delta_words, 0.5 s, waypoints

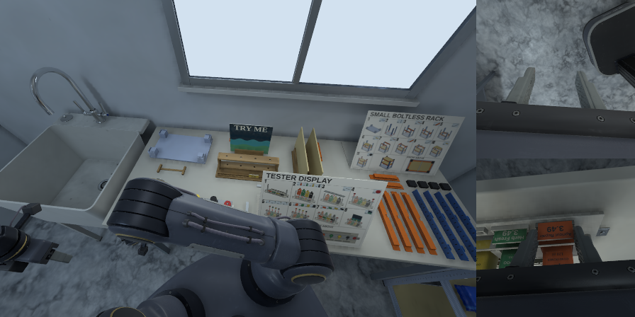R -296 760 274, 5 88 48, -99 0 11, 48. L -521 587 97, 0 100 0, 100 0 -9, 55. Base. Head -25 52. Camera 799, 0 79 61, 100 0 0

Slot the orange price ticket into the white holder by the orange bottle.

R up 8 away 1 tipaway 0 close 8 L right 0 B500500500 E501500
